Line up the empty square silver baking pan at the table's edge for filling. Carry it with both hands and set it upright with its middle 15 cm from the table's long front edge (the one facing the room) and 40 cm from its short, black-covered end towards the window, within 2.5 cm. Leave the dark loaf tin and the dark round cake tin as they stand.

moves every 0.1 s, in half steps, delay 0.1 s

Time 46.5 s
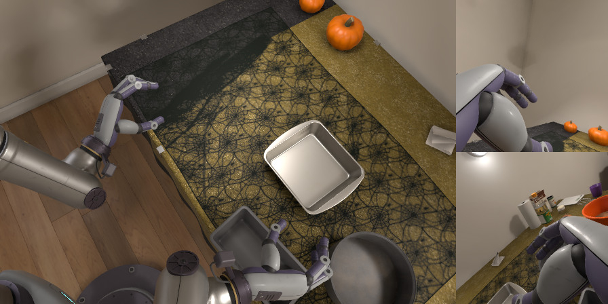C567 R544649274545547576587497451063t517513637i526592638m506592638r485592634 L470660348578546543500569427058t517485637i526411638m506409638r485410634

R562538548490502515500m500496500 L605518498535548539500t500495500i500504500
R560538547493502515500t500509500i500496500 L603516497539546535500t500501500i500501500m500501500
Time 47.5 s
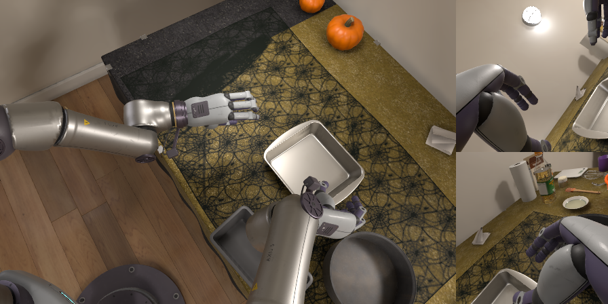C567 R572671299536563569584511447057t517515637i526588638m506588638r485589634 L519673347569565532428566520058t517486637i526412638m505411638r485411634

R551544542499504507500 L581536496555532524500
R551546539501502506500 L579538495558530524500
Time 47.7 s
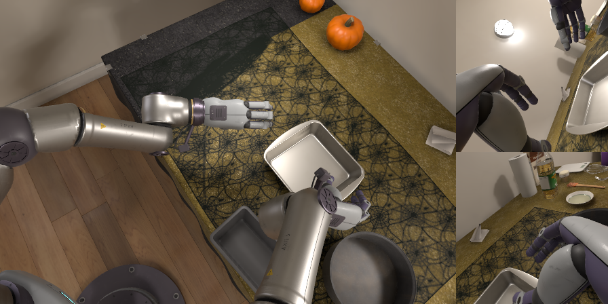C567 R578676304535564568583513445057t516514637i526588638m506588638r485589634 L528677347566565537426552541058t517486637i526412638m505411638r485411634

R546540532502502504500 L572536492555524522500
R540534527 L562532491547520518500
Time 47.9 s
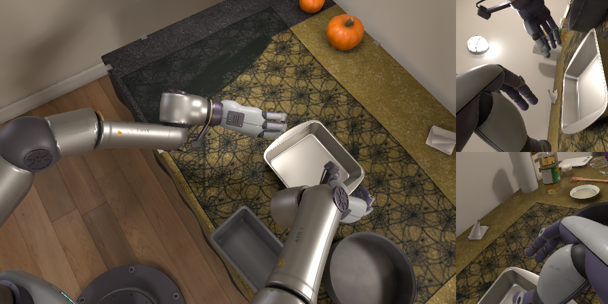C567 R583680308534565568582515445057t516514637i526588638m506588638r485589634 L536681347564563544426535558058t517486637i526412638m506411638r485411634

R532526521502502501500 L550524489538516513500
R525520513 L535518492529510509500
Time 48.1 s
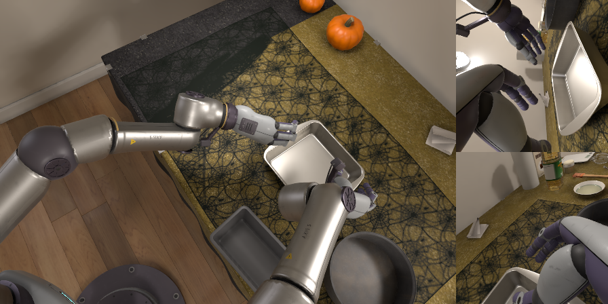C567 R587684311534565568581516444057t516514637i526588638m506588638r485589634 L542684346563559550429519568058t517486637i526412638m505411638r485411634

R515512507 L521510494517506504500
L510504498
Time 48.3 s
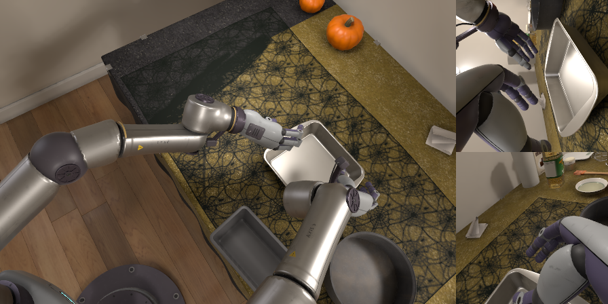C567 R588685311534565568581516444057t516514637i526588638m505588638r485589634 L544685345563558552430514570058t517486637i526412638m506411638r485411634

L503500500
L500500500500500500500
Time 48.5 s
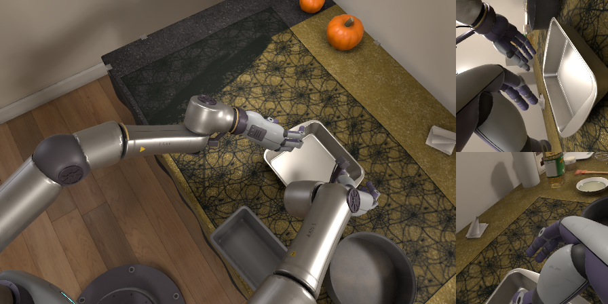C567 R588685311535564568581516444057t516514637i526588638m505588638r485589634 L544685345563557552430514570058t517486637i526412638m505411638r485411634

L500500500
R509506502 L507506501
R522514505 L517516504
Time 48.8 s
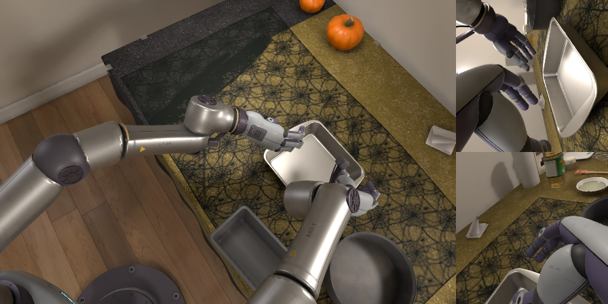C567 R589685311535564568582515444057t516514637i526588638m506588638r485589634 L544685345563557552430514570058t517486637i526412638m506411638r485411634

R523532503 L519534505
R512546502 L510548503
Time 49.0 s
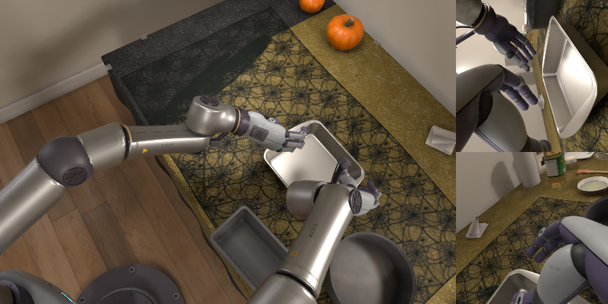C567 R591687312535564568581515444058t516514637i526588638m506588638r485589634 L546688346563558552430514570058t517486637i526412638m505411638r485411634

R504552501 L503556503
R500548500 L500552503
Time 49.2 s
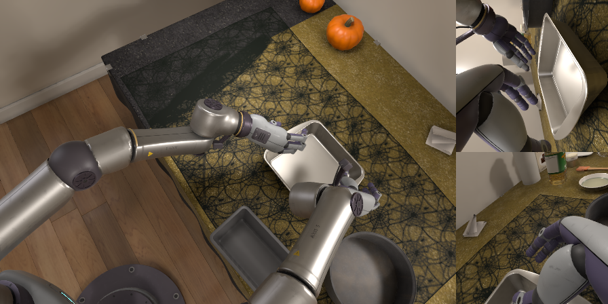C567 R592694312534564568582515444058t516514637i526588638m506588638r485589634 L547695346563558552430514570058t517486637i526412638m505411638r485411634

R500542500 L502546501
R500536500t500501500i500499500m500499500r500499500 L502538501t500499500i500501500
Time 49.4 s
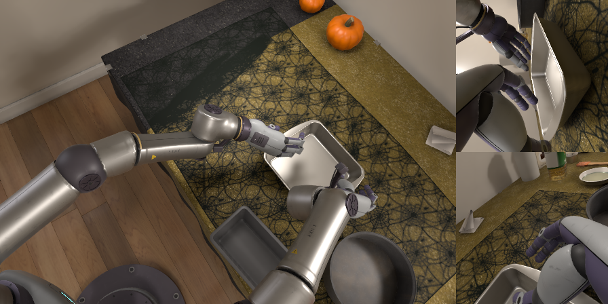C567 R592698312534564568582516444058t516514637i526588638m505588638r485589634 L547699346563557552430514570058t517486637i526412638m506411638r485411634

R500530500t500505500i500495500m500495500r500495500 L500534500t500495500i500505500m500505500r500505500
R500522500 L500524500
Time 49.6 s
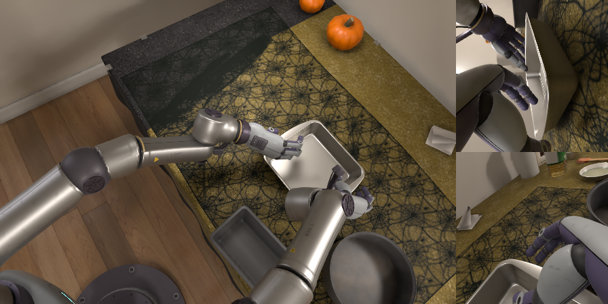C567 R592702312535564568582516444055t517516637i526587638m505587638r485588634 L547704346563557552430514570055t517484637i526413638m505412638r485412634

R500512500t500505500i500495500m500495500r500495500 L500514500t500495500i500505500m500505500r500505500
Rt500504500i499494500m500495500r500495500 L500504500t500496500i500505500m500505500r500505500
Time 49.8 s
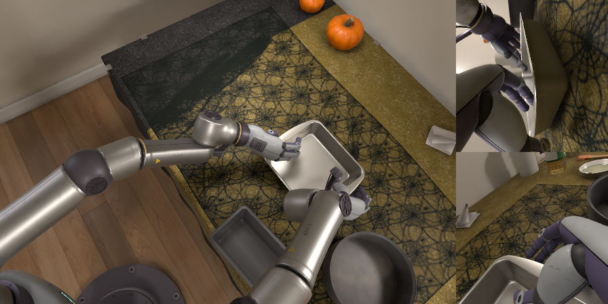C567 R592704312535564568582515444049t517518637i525584638m505584638r485585634 L547705346563557552430514570049t517482637i525416638m506415638r485415634

R497504500502500501500t500504500i499494500m500495500r500495500 Lt500496500i500505500m500505500r500505500
Rt500504500i499494500m500495500r500495500 Lt500496500i500505500m500505500r500505500
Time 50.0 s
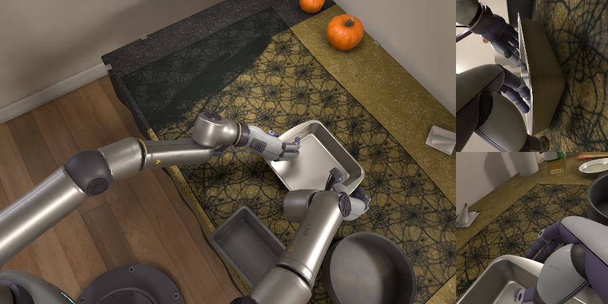C567 R592704312535564568582515444043t517521637i525580638m505581638r485582634 L547706346563557552430514570044t517479637i525419638m505418638r485418634

R500502500t500504500i499494500m500495500r500495500 Lt500496500i500505500m500505500r500505500
Rt500505500i499494500m500495500r500495500 Lt500496500i500505500m500505500r500505500
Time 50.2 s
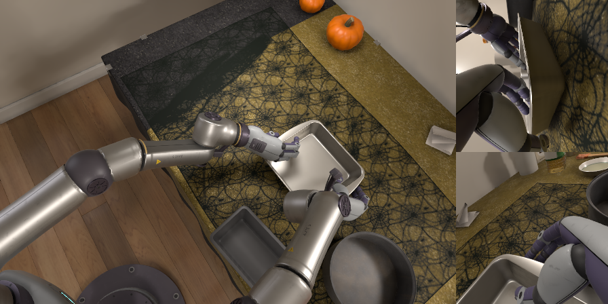C567 R592704312534564569582516444036t517524637i525576638m506577638r486578634 L547706346563557552430514570037t517476637i525423638m506422638r486422634

Rt500505500i499494500m500495500r500495500 Lt500495500i500505500m500505500r500505500
Rt500505500i499494500m500495500r500495500 Lt500495500i500505500m500505500r500505500
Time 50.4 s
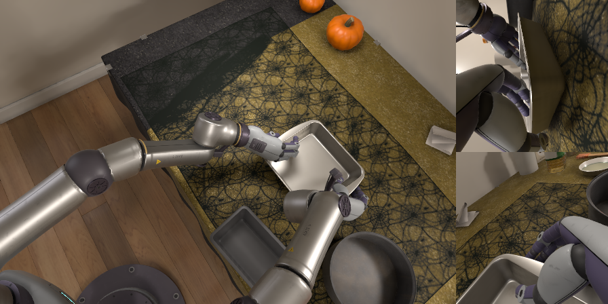C567 R592704312534564569581516444031t517526637i524572638m506575638r486576634 L547706346563557552430514570033t517475637i525425638m506425638r486424634

Rt500505500i499494500m500495500r500495500 Lt500495500i500505500m500505500r500505500
Rt500505500i499494500m500495500r500495500 Lt500495500i500505500m500505500r500505500
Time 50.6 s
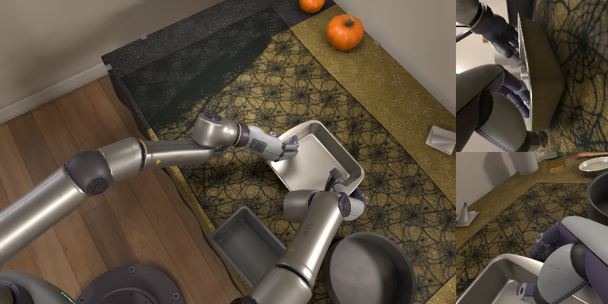C567 R592704312534564569581516444025t517529637i524569638m506571638r486572634 L547706346563557552430514570027t517472637i524429638m506428638r486427634

Rt500505500i499494500m500495500r500495500 Lt500495500i500505500m500505500r500505500
Rt500505500i500499500m500495500r500495500 Lt500495500i500505500m500505500r500505500
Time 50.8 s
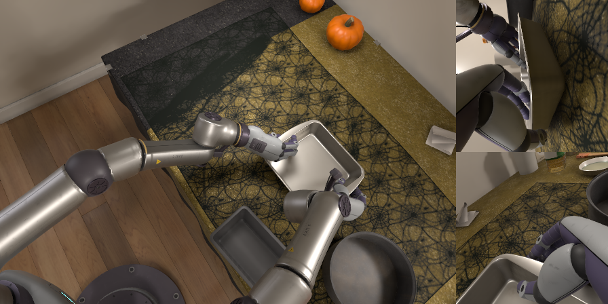C567 R592704312534564569581516444019t517532637i524566639m506568638r487569634 L547706346563557552430514570021t517469637i524432638m505431638r487431634

Rt499505500i500500499m500495500r500495500 Lt499500500i500505500m500505500r500505500
Rt499506500m500495500r500495500 Li499505500m500505500r500505500
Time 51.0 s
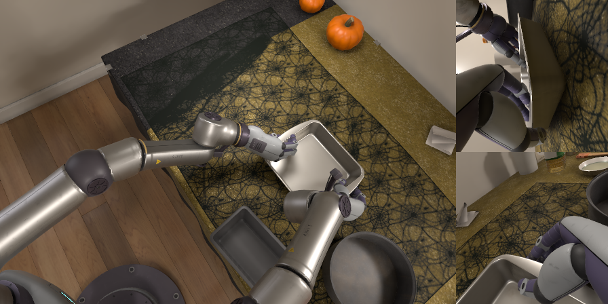C567 R592704312534564569581516444014t517535637i524566639m505565638r487566634 L547706346563557552430514570017t517467637i524435638m506434638r487434634

Rt500506500m500495500r500495500 Li500501500m500505500r500505500
Rt500501500m500495500r500495500 Lt500496499i500502499m500500499r501506500
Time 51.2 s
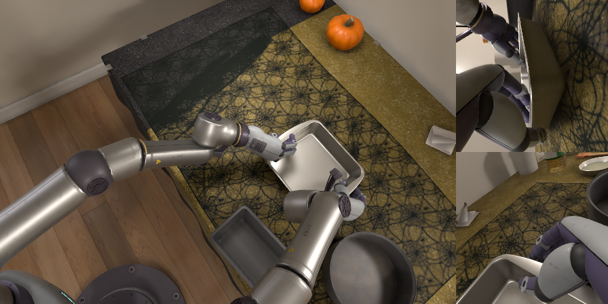C567 R592704312534564569581516444011t516537637i524566638m506562638r487563634 L547706346563557552430514570016t517469637i524436639m506437638r487437634

Rt500503499m500497500r500496500 Lt501488497i500505498m500501499
Rt500509497i500495499m500499499 Lt501481495i499509497m500503498
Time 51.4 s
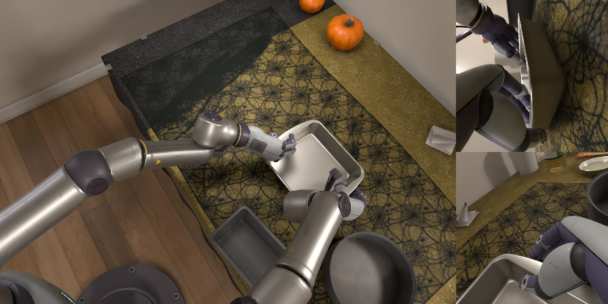C567 R592704312534564569581516444009t517537638i524567638m505559638r487560634 L547706346563557552430514570016t517468637i524436638m505436638r487440634

Rt501517495i499491497m500498498 Lt501480494i499512496m500506498
Rt502520493i499488496m500497497 Lm500506497
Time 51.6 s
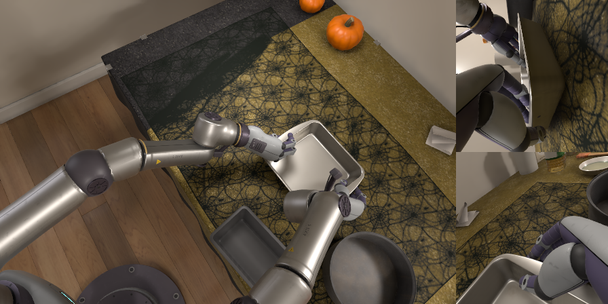C567 R592704312534564569581516444007t517539637i524566638m506558637r488558634 L547706346564557552430514570012t518464636i524436638m505436638r488442634

Lt500484495i499513495m500507497
R501492498i499488496m500498499r500499500 L499494502
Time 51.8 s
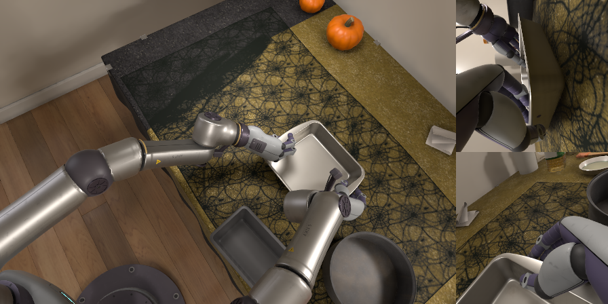C567 R592704312534564569581517444003t517541637i524566638m505556635r488558634 L547706346564557551430515570011t518464636i524436638m505436638r488442634

R501482498t501517494 L499484502501498498500
R500472497500500497500 L499472502
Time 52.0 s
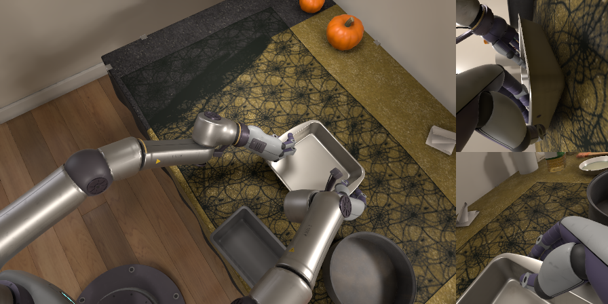C567 R592702312534564569581517444003t517541637i524566638m505555635r488557634 L547704346565556551431516570011t518464636i524436638m506436638r488442634

R500462497501500496500 L499464502503498500500
R500458497502500494500 L500464500504498498500
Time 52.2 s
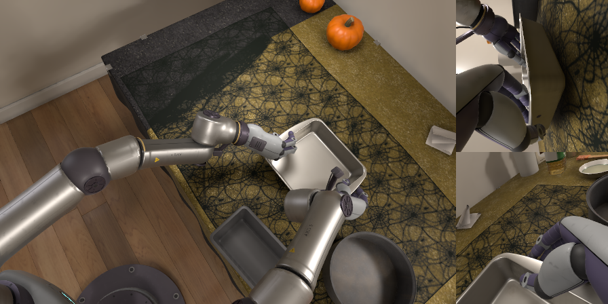C567 R592699312535563569582516445003t517541637i524566638m505555635r488557634 L547701346565556552431515570011t518464636i524436638m505436638r488442634

R500466497 L499468502
R501478498500500497500 L497480500t499485496
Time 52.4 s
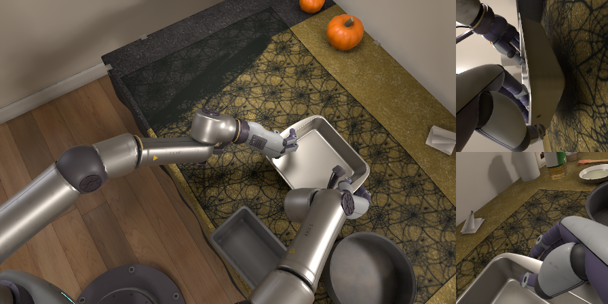C567 R592694312536562570582515445003t517541637i524566638m505555635r488557634 L547696346565555552431516570011t518464636i524436638m506436638r488442634

L499490502502498501500
hold
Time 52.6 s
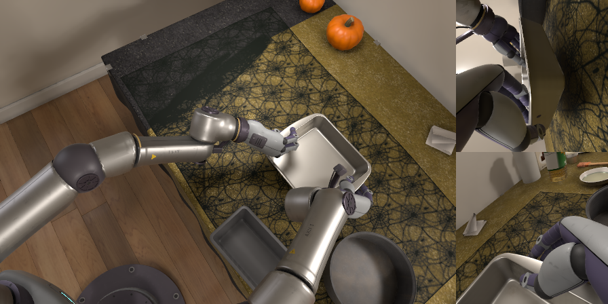C567 R592694312536562570582515445003t517541637i524566638m506555635r488557634 L547696346566554552431516570011t518464636i524436638m505436638r488442634

hold
R500496500 L500496503
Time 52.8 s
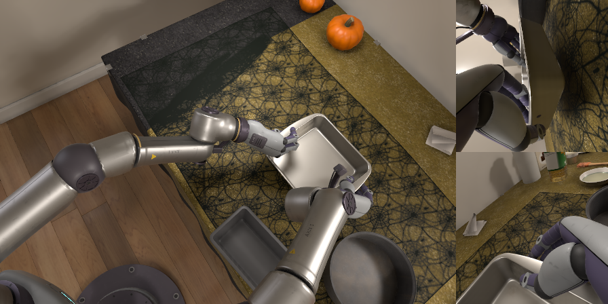C567 R592694312536562570582515445003t517541637i524566638m505555635r488557634 L547696346566554552431516570011t518464636i524436638m505436638r488442634

R497480500 L497482503
R492462504 L491464505
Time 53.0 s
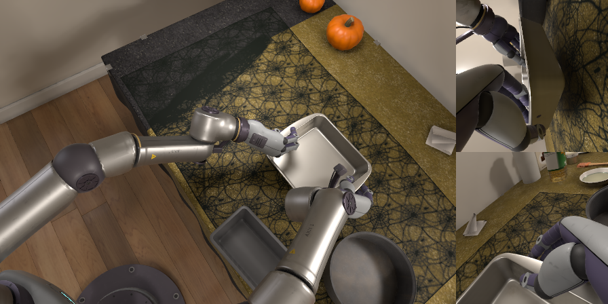C567 R592692312536562570582515445003t517541637i524566638m506555635r488557634 L547694346565555552431516570011t518464636i524436638m506436638r488442634

R474446512 L473446514t498485495
R454438522497500500500 L453436526500498503500
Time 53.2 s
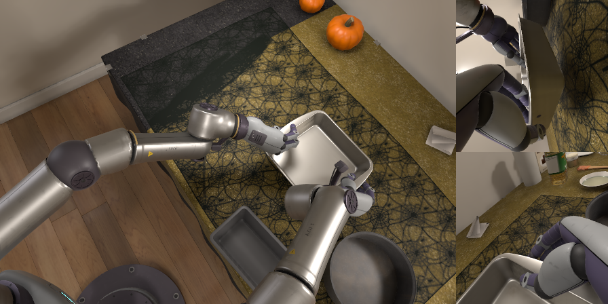C567 R588685314536562570582515445003t517541637i524566638m506555635r488557634 L543687348565554553431516570011t518464636i524436638m506436638r488442634

R432446532497502503500 L431446537499500504500
R420470538 L419468542498500506500
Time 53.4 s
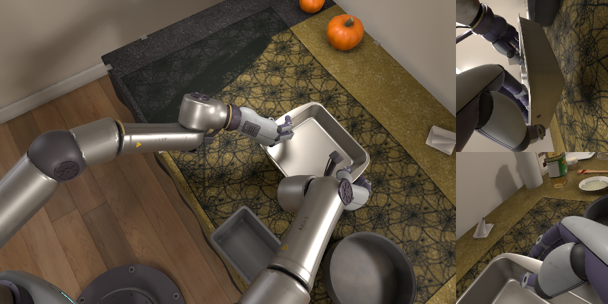C567 R580680318535563569581516444003t517541637i524566638m506555635r488557634 L535682352565556552431515571011t518464636i524436638m506436638r488442634

R409486544497502500500 L408484549499500504500
R409494542t500517494i499488496 L408494546
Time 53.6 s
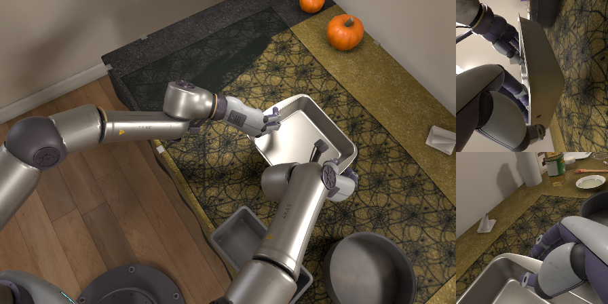C567 R570679322536563569581516443003t517541637i524566638m506555635r488557634 L525680356565556551431515571011t518464636i524436638m506436638r488442634

R406500542 L405502549500500503500
R408500543 L407502547
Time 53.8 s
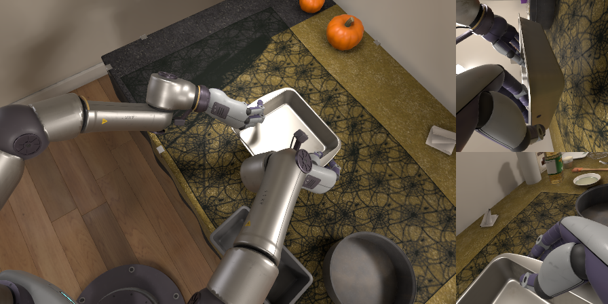C567 R562679326536563569581516443003t517541637i524566638m505555635r488557634 L518680360565556551431515571011t518464636i524436638m506436638r488442634

R408500543497502500500 L407502547500500503500
R406500542 L407500547
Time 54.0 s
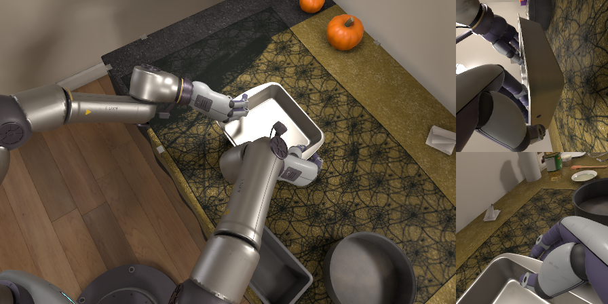C567 R551679330536564568580516443003t517541637i524566638m505555635r488557634 L507681365566556550432515571011t518464636i524436638m505436638r488442634

R408502543 L407504547500500503500
R409508542 L407510547
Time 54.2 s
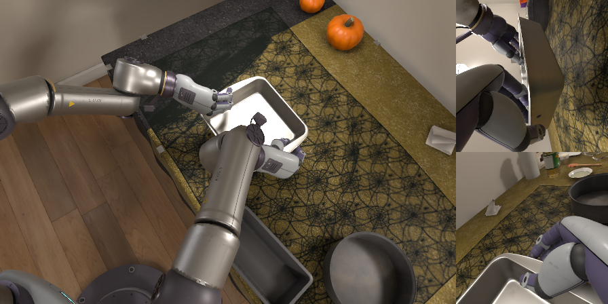C567 R539680336536564568580516442003t517541637i524566638m506555635r488557634 L495681371566556550432515572011t518464636i524436638m505436638r488442634

R410518540498502499500 L409520547500500503500
R411528538 L411530546t497486495m500507496
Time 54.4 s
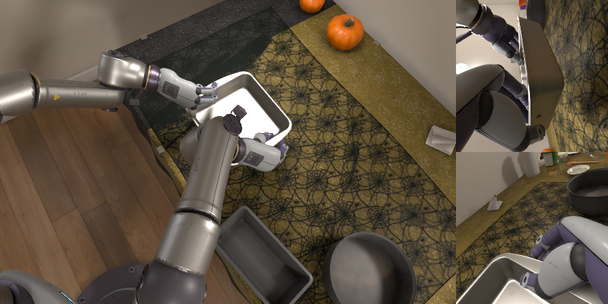C567 R531681339536564568580516442003t517541637i524566638m506555635r488557634 L488683374566556550433515572011t518464636i524436638m505436638r488442634

R416540539 L415540544
R422546535 L420546540
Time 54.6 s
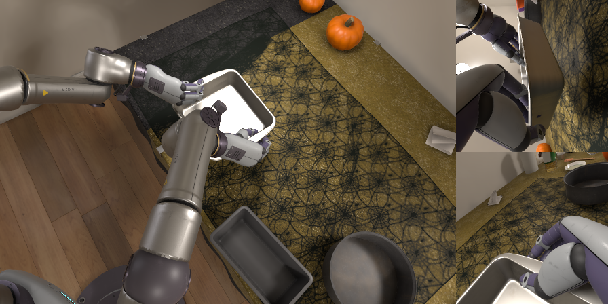C567 R521685343536564568580516442003t517541637i524566638m506555635r488557634 L478687378566557549433516572011t517464636i524437638m506437637r488442634

R432550529 L431552537502500501500
R442548527501502498500 L439550533
